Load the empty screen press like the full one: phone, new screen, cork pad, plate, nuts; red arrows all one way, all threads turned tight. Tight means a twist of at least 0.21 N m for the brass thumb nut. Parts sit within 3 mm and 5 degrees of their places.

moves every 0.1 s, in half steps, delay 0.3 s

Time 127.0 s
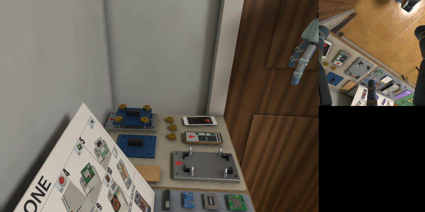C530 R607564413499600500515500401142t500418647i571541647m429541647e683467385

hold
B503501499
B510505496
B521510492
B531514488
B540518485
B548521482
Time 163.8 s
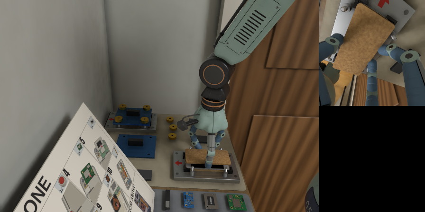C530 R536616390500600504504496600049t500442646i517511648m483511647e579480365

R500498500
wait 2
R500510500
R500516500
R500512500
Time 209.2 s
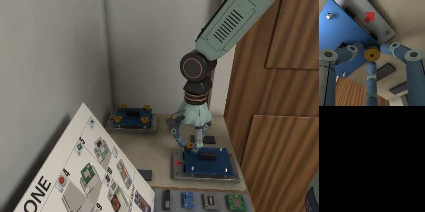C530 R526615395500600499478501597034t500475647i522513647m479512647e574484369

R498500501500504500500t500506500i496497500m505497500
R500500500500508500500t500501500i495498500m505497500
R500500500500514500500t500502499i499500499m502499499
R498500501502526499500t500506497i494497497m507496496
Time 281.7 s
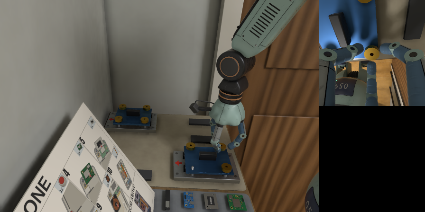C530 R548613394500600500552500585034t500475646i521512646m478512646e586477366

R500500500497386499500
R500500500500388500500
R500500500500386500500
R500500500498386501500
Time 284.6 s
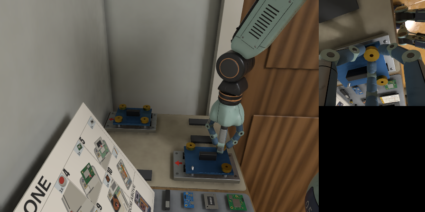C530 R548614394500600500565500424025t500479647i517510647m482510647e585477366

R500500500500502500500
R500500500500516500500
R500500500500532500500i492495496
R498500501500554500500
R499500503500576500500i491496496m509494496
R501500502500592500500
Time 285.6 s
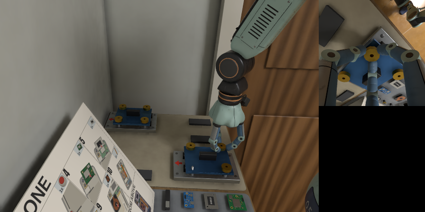C530 R548614394500600500511500401023t500480646i517509646m484511647e585478367

R501500502500612500500
R501500502502612499500
R500500500502610499500
R500500500500610500500
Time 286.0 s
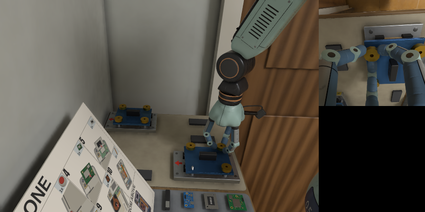C530 R548614394500600500434499425022t500481645i516509646m484510646e585477367

R501500502499612498500
R501500502499612498500
R500500500500610500500
R502500499502608499500
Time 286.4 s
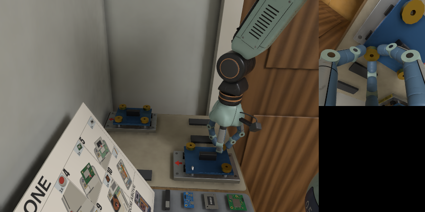C530 R548614394499600500400499499022t500481646i517509646m484510646e585477367

R502500499502610499500
R500500500500612500500
R500500500500610500500
R500500500500610500500
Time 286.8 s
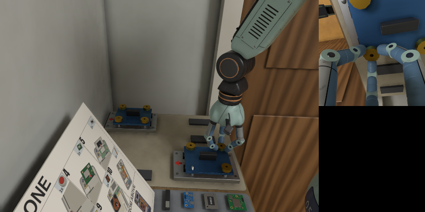C530 R548614394500600500432500574022t500480646i517509646m484509646e585478367

R500500500500610500500
R500500500500612500500
R500500500499612498500
R500500500501608497500
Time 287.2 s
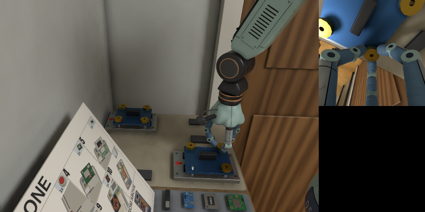C530 R548615394500600500510500599022t500480646i516509646m484509646e585478367

R500500500502610499500
R500500500502612499500
R500500500500610500500i486496494m512489493
R500500500500610500500
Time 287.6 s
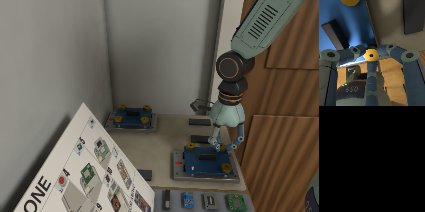C530 R548615394500600500581500559022t500480646i516509646m484509647e585478367

R500500500502604499500
R498500501502564499500
hold
hold
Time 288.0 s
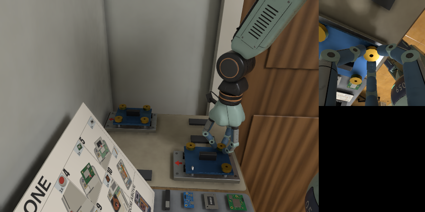C530 R548615394500600499598500478022t500480646i516510646m483509647e585478367

R500500500500500500500i488493494m514491492
Rt500507498i491495496m511493495
R498500501500494500500t500502499i497498498m504498498
R498500501500484500500t500499500i501501500m499500500
R500498500500464500500t500497500i502502500m497501500
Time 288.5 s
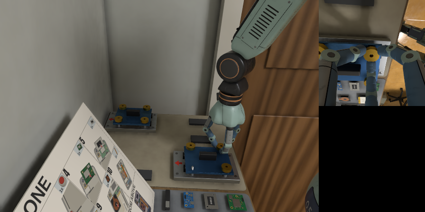C530 R548615394500600500588500452022t500480646i515510646m483508647e585478367

R500496500500442500500t500497500i502501500m497501500
R500496500500416500500
R500496500498398501500i502501500m498502500
R500498500498388501500t500499500i503501500
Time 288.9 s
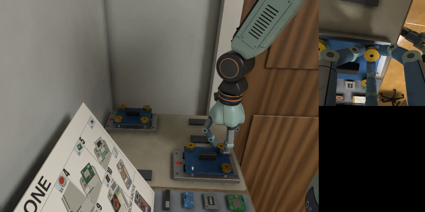C530 R548614394500600500593500465027t500478646i517512646m480509647e585477367

R500500500500386500500
R500500500500388500500t500499501m500501500
R500500500498388501500
R500500500498388501500
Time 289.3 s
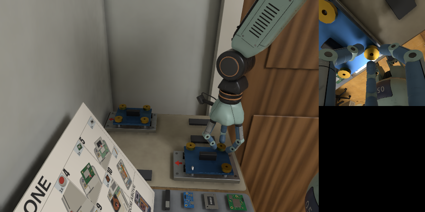C530 R548614394500600500593500536031t500476646i519512646m478511647e585477366

R500500500498386501500
R500500500498386501500
R500500500499388503500
R500500500501386502500
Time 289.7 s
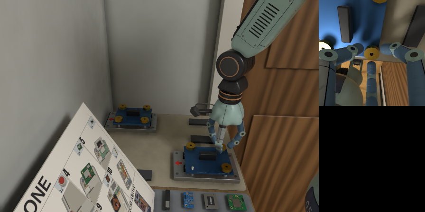C530 R548614394500600500534500594033t500475647i521513646m478512647e585477366

R500500500500386500500
R500500500500386500500
R500500500498386501500
R500500500498388501500
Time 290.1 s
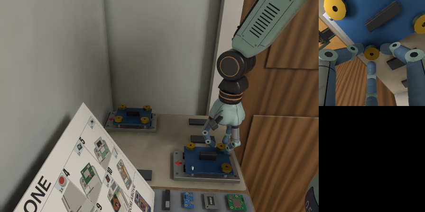C530 R548614394499600500450500586033t500475647i521513646m478512647e586477366

R500500500500388500500
R500500500500386500500
R500500500500386500500
R500500500500386500500
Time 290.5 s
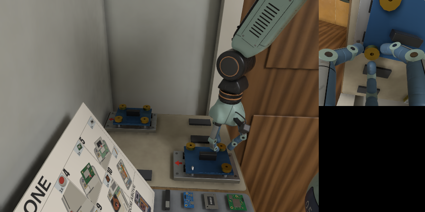C530 R548614394500600499402500518033t500475647i521513646m478512647e585477366

R500500500498386501500
R500500500498388501500
R500500500501386502500
R500502500501388502500
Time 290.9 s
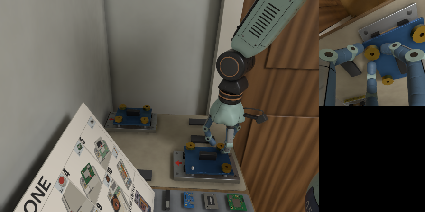C530 R548614394500600500423500437033t500475647i521513646m478512647e585477366

R500504500500386500500
R500504500500388500500
R500504500498394501500
R502504499498434501500m500502500
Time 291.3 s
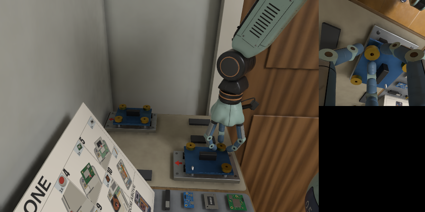C530 R548614394500600500498500400033t500475647i521513646m478512647e585477366

R502502499500478500500m499504500
R500500500m499501500
hold
Rt500506500i497498501m504497500
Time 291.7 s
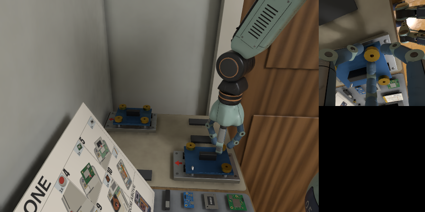C530 R548615394500600499564500423033t500475647i521513646m479511647e585478367

hold
Rt500506500i496497500m505498500
Rt500501500i495497500m505498500
Ri495497500m500500499
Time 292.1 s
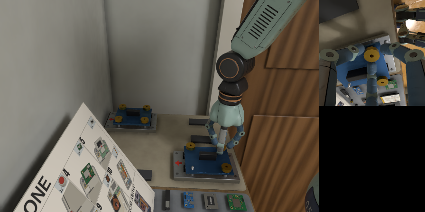C530 R548615394500600500565500424029t500479647i520512647m480511647e585478367

Rt500505498i496498498m504497498
Rt500510496i492495495m509494495
Rt500511496i491495495m511494495
R500500500500502500500i491495495m511494495
R500498500500514500500
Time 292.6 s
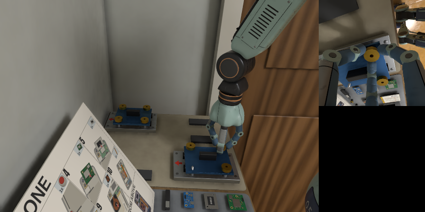C530 R548615395500600500565500424024t500480647i517510647m482510647e585478367

R499498498500532500500t500509496
R499500498502556499500m510493495
R500500500502576499500
R500500500502594499500t500510496i488496495m507488495
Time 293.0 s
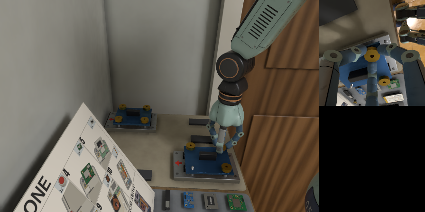C530 R548615395500600500558500419023t500481647i517509646m483511646e585478367

R500500500501604497500t500509496i489497495m506489496
R500500500500610500500t500510496i487496495m508489495
R500500500500610500500t500511495i486495494m510490494
R500500500502612499500t500512494i485494493m512490493
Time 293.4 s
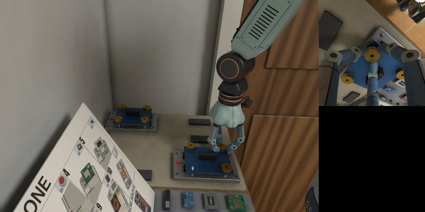C530 R548615394500600500501500400022t500482647i517509646m484511646e585478367

R498500501502610499500
R498500501500610500500
R498500501500610500500t500512495
R498500501500610500500
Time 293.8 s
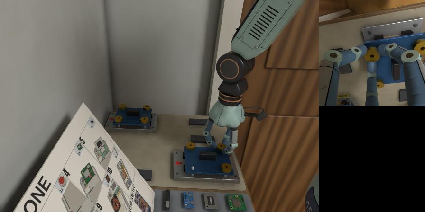C530 R548615394500600501426500433022t500482647i517510646m483510646e585478367

R498500501502610499500
R499500503502608499500
R498502501502610499500
R499500503502612499500
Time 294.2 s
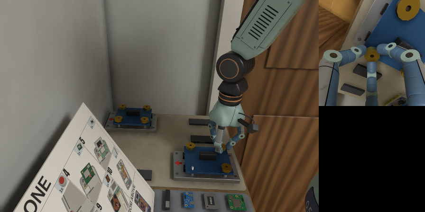C530 R548615394500600500401500510022t500482647i518507646m483510646e585478367

R499500503500610500500
R501500502501612502500
R501500502503612501500
R501500502502612499500
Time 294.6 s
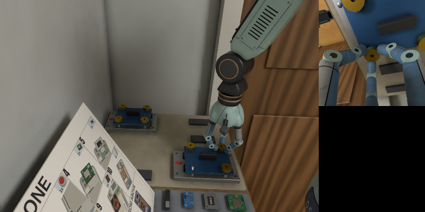C530 R548615394500600500449500586022t500482647i517509646m483509646e584478367

R501500502500610500500
R501500502500610500500
R501500502502610499500i485496493m513492493
R501500502502610499500
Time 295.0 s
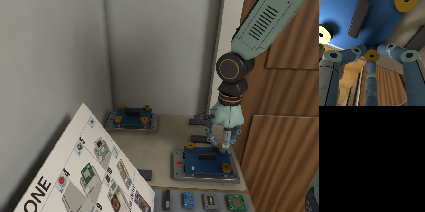C530 R548615394500600500521500598022t500482647i517509646m483509646e584478367

R502500499500612500500
R502500499500610500500
R502500499502610499500
R502500499502612499500
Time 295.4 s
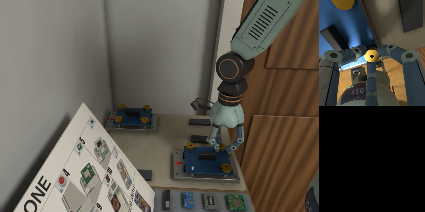C530 R548615394500600500587500550022t500482647i516510646m482509646e584478367

R502500499500602500500
R502500499500562500500
R502500499499524498500
hold
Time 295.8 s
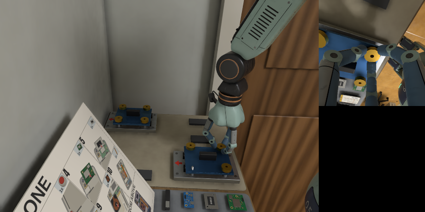C530 R548615395500600501595501469022t500482647i516510646m482509646e585478367

hold
R499500498500492500500t500509496i490495495m511494495
R499500498500484500500t500503499i496498499m504498499
R502498499500464500500t500499500i501500500m499501500
